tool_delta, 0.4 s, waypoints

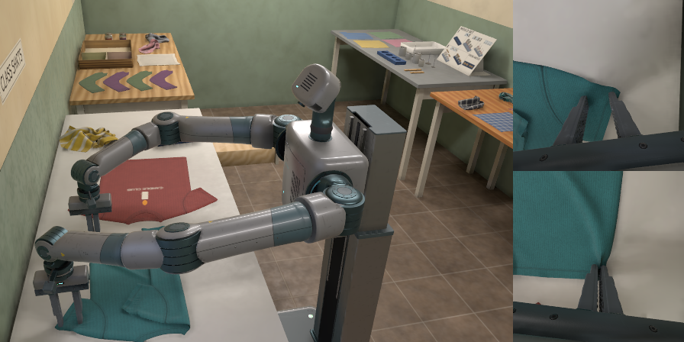R -504 1011 1301, 0 100 0, -97 -1 -24, 4. L -469 1010 944, 0 100 0, -97 0 -24, 38. Base. Camera 1805, 2 49 87, 100 -4 0

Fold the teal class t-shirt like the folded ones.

R499500504500500500499 L500500506500500500494 B500500500
